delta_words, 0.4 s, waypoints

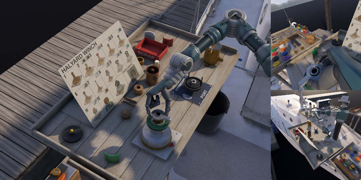R 97 932 800, 5 66 -75, -100 -1 -8, 29, tips 14 16 124, 14 76 125, 7 45 62, -10 43 56, -22 42 51. Base. Camera 1094, 1 71 71, 100 -1 0

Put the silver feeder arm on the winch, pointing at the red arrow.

R down 7 tipaway 0 close 15t502523495i503476494m500500500r500500501l500500500 B500500500
